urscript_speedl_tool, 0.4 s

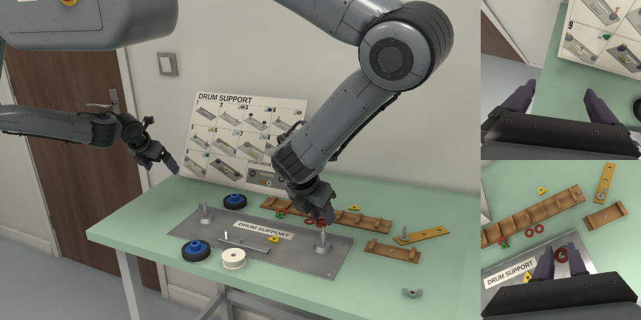R 155 519 857, 36 86 37, 71 0 -70, 28. L -291 526 1225, 25 83 50, 89 0 -45, 94. Base. Camera 608, -3 39 92, 100 8 0

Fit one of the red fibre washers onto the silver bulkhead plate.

speedl(in_tool([-0.015, 0.006, 0.026, 0.00, 0.00, 0.00]), a=5) # right
rq_move(186) # right
speedl(in_tool([0.000, 0.000, 0.000, 0.00, 0.00, 0.00]), a=5) # left
rq_move(0) # left
set_base([0.000, 0.000, 0.000])
